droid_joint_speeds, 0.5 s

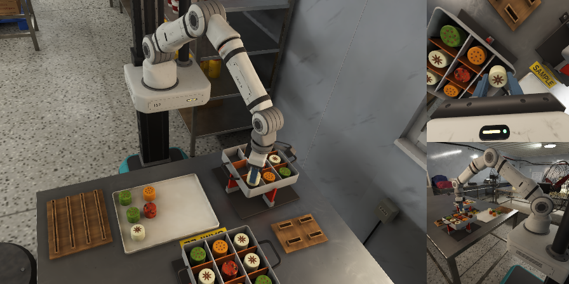R joints -14 48 75 0 56 -35, 695 156 153, 0 0 -100, 75 -66 0, 39. Torso joints 539. Base. Camera 1299 -291 933, -67 32 -67, 36 93 8

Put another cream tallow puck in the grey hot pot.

[0.00, 0.09, 0.01, 0.00, -0.10, 0.01, 0.73, 0.000, 0.000, 0.000, 0.000]
